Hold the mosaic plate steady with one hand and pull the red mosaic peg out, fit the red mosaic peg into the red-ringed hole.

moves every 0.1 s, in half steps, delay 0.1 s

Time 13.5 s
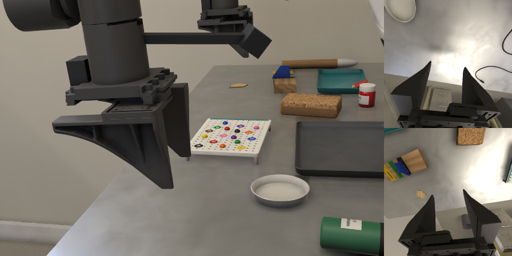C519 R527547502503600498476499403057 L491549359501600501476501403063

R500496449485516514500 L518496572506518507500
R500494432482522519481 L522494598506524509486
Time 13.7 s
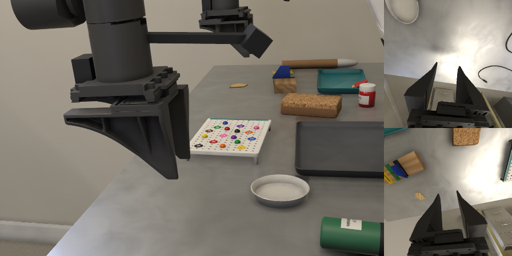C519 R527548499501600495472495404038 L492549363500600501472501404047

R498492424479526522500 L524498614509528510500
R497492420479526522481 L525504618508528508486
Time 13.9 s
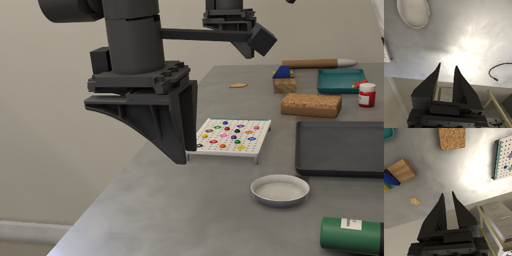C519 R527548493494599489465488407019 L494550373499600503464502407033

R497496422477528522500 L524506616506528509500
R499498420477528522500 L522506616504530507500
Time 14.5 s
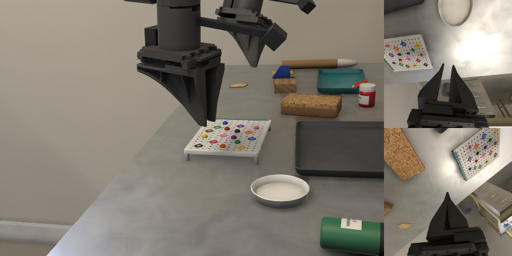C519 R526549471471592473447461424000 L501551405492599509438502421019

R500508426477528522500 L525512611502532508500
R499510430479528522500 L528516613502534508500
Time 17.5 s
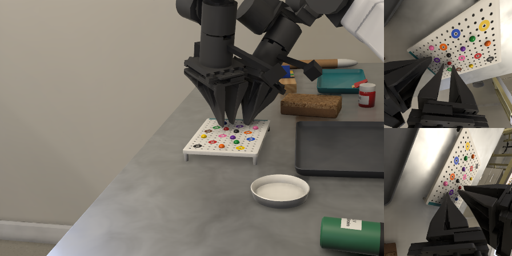C519 R519569446443576469439436454000 L511565444489597522414501450019

hold
L490486502505502505500
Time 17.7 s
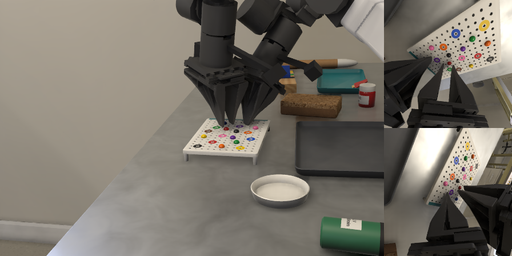C519 R519569446443576468439435454000 L511565444489597522414501450019

L481486498506500507500
L485488499506500507500
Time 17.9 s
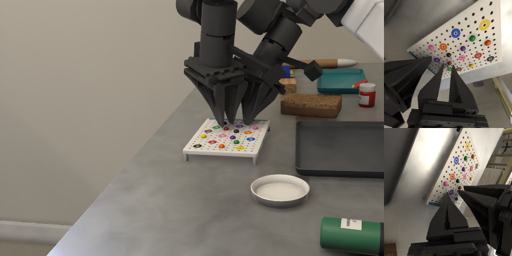C519 R519569446443576468439435454000 L510565444488597522414501450019

L489492498
L489496497
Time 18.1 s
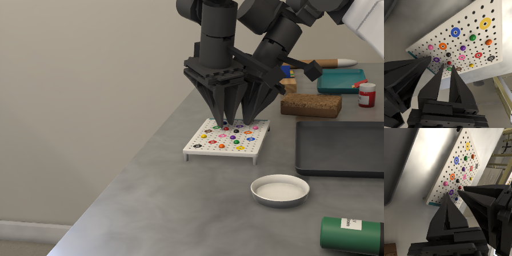C519 R519569446443576468439435454000 L509566444487596523414500450019

L491500496501498504500
L494504493499498502500
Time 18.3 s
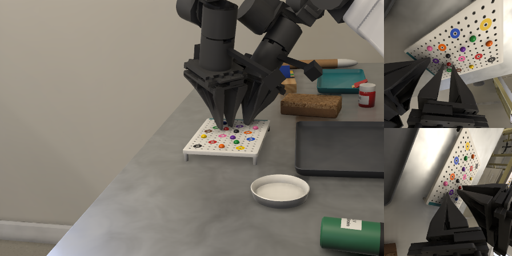C519 R519569446443576468439435454000 L509567444487596523414500450019

L496508491498498500481
L497512488496500501500
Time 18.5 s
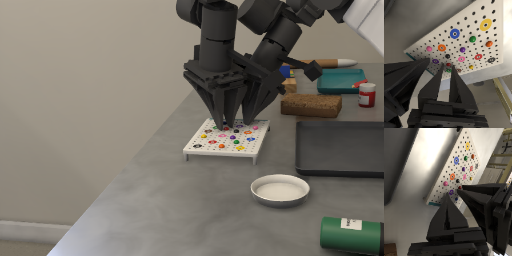C519 R519569446443576468439435454000 L509567444487596523414500450017

L499516488496500499500
hold
L501516487
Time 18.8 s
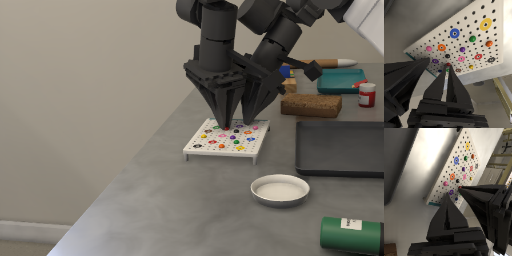C519 R519569446443576468439435454000 L509567444487596523414501450008

hold
hold
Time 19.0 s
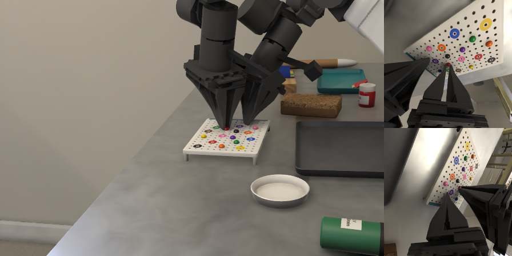C519 R519569446443576468439435454000 L509567444487596524414501450008

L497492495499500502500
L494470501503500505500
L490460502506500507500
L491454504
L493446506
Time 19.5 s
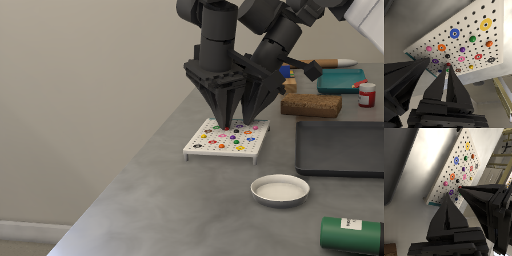C519 R519569446443576468439435454000 L509567444486596524414500450008

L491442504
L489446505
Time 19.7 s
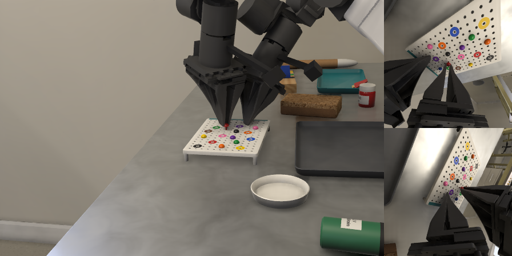C519 R519569446443576468439435454000 L510564444486596524413500450008

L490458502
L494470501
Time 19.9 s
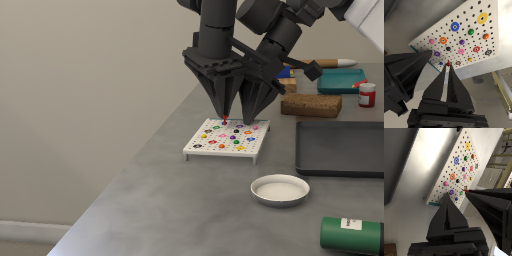C519 R519569446443576468439435454000 L509561445485596526414500450010

hold
L496482499503500503500
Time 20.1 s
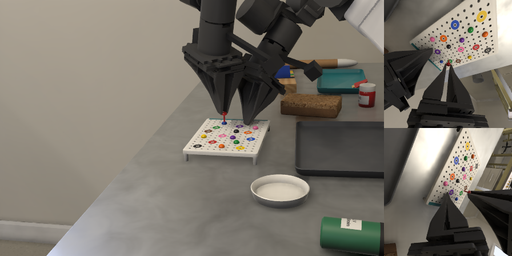C519 R519569446443576468439435454000 L509560445485596526414500450008

hold
hold
L489488482502502501500
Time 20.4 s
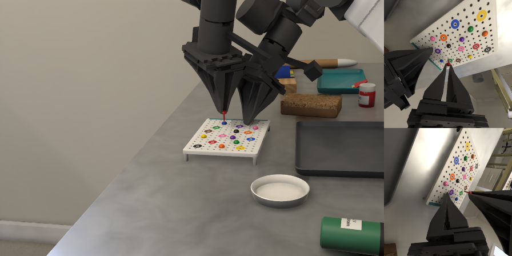C519 R519569446443576468439435455000 L509559445485595526414500450008

L481488464502504501500
L472488443500506502500
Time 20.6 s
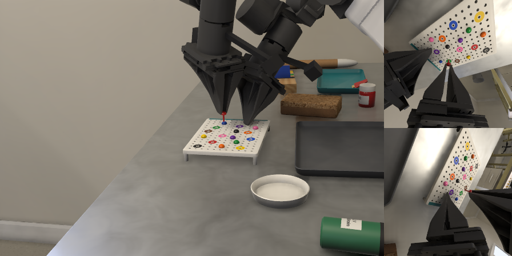C519 R519569446443576468439435455000 L508560443486595526413501450008

L467488434500508502500
L474494443500508502500
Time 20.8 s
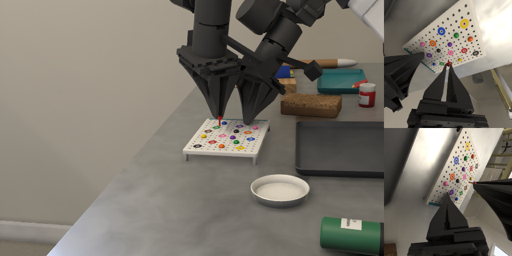C519 R519569446443576468439435455000 L505560436486596525412500453008

L484500459500506502500
L493500481
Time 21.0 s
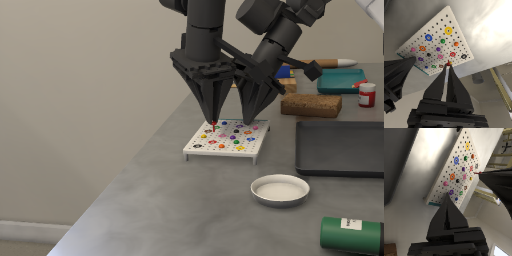C519 R519569446443576468439435455000 L503560432487596524411499454008

L496498493
hold
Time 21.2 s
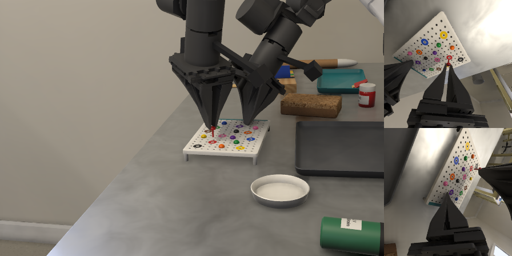C519 R519569446443576468439435455000 L503562430487596524411499455008

L498490500
hold
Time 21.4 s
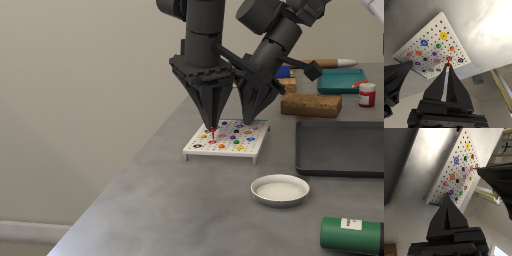C519 R519569446443576468439435455000 L503562430487596524411499455008

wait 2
L496490501
L494494499
L496506499502500501500
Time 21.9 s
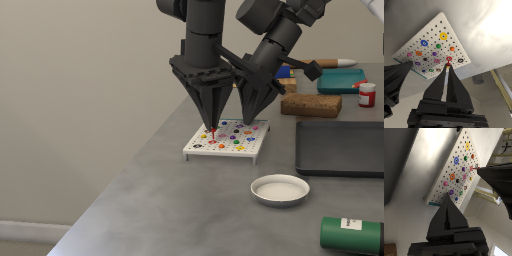C519 R519569446443576468439435455000 L503563430487596524411499455008

L498516499502500500500
L500518498500500498500
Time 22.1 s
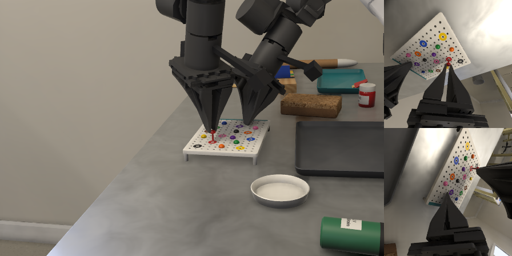C519 R519569446443576468439435455000 L503564430487596523411499455008

L501518498
L501516496
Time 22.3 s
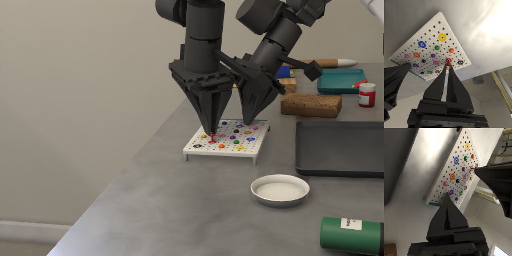C519 R519569446443576468439435455000 L503565430487596524411499454008

L501516496
hold
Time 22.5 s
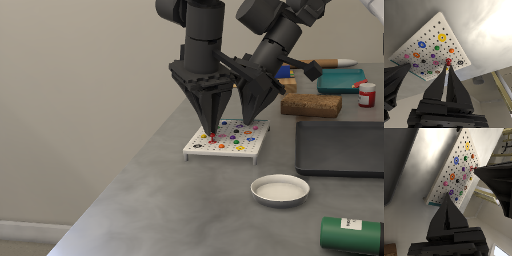C519 R519569446443576468439435455000 L502565430487596524411499454008

hold
L503522495497500497500
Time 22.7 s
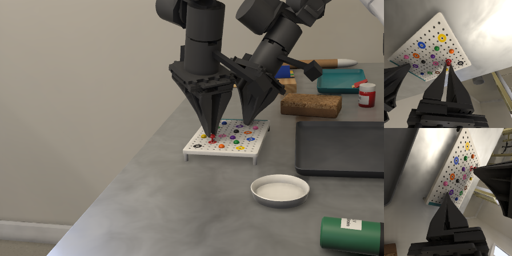C519 R519569446443576468439435455000 L503565430487596524411499454008

L503532495
L504542491495500495500
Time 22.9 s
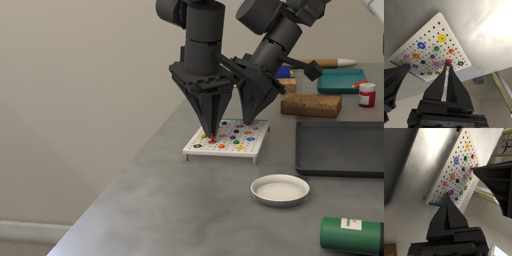C519 R519569446443576468439435455000 L503566430487596524411499454008

L509548487492500494500
L514560482489500488500
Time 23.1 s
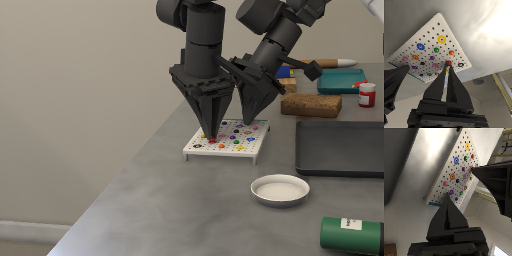C519 R519569446443576468439435455000 L503567430487596524411499455008

L518570473484500485500
L521576470482500484500
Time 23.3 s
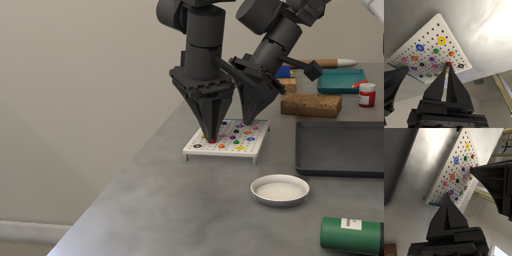C519 R519569446443576468439435455000 L503568430487596524411499454008

L524584465479500482500
L526586465
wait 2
R602606539524502449500 L517560475485500487511
R577584528520502462500 L507538486492500492500
R552558518514502474500 L506528492494500493500
